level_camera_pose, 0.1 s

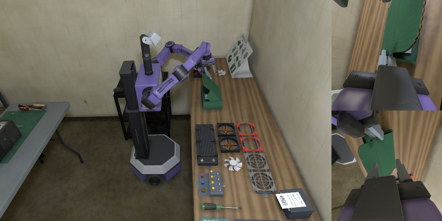R 278 912 1604, 22 97 -1, 97 -22 -3, 50. L 289 1015 1674, 44 67 -60, -83 56 1, 7. Base. Camera 1964, -5 62 78, 100 8 0
R570728651522597499597478497050 L572754668544567440417556501007 B500500500

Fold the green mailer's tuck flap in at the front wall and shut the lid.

L572755669543568440416555502006
